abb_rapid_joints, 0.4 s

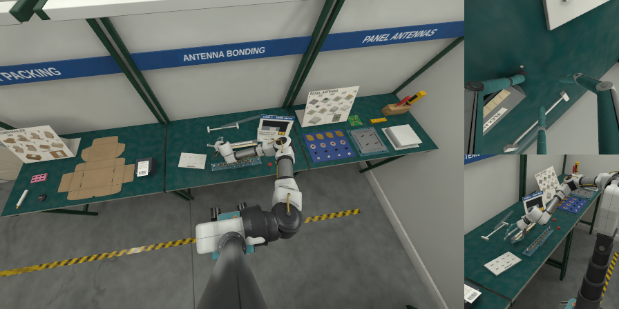R joints 74 26 -118 96 21 -46 87, 652 32 42, 57 25 -79, 72 32 62, 74, tips 0 -44 200, 38 22 199, -38 22 199. Torso joints 458. Base. Camera 39 -15 1160, 41 -6 -91, -16 -99 0
MoveAbsJ [73.7,25.5,-118.4,96.4,21.1,-45.9,87.0], vmax, fine, tool0;
g_MoveTo 74.4;
Set_thumb [0.0,-43.9,199.7];
Set_index [37.7,21.9,199.2];
Set_middle [-37.5,21.6,199.3];
Set_torso [458.0];
Set_base [0.0,0.0,0.0];

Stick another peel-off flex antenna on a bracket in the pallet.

MoveAbsJ [73.0,25.5,-118.1,95.5,21.0,-44.7,87.0], vmax, fine, tool0;
g_MoveTo 75.1;
Set_thumb [0.0,-43.7,199.2];
Set_index [37.6,21.6,199.3];
Set_middle [-37.8,21.7,199.3];
Set_base [0.1,0.1,0.0];
